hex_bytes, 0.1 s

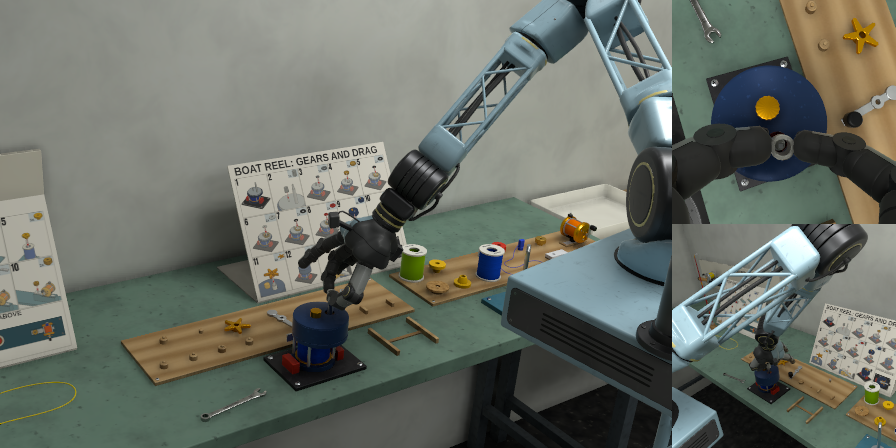R 40 790 1482, -52 85 -5, -23 -9 97, 13, tips 0 -20 158, 30 100 173, 0 16 160, -30 100 173. Base. Camera 926, 3 40 92, 100 -7 0

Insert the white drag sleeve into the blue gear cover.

7CE7F7856800800800FFF800800800800800800800800800800800800800800800
